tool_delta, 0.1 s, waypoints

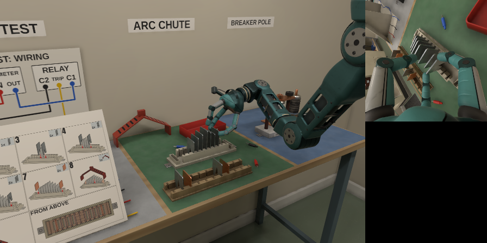R 112 392 903, -62 70 -35, 62 71 34, 52, tips 0 -31 150, 32 18 152, -31 18 152. Base. Camera 1361, 0 38 93, 100 1 0

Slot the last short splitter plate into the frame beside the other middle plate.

R500512512500500500501t500496502i499499500m500500501 B500500499
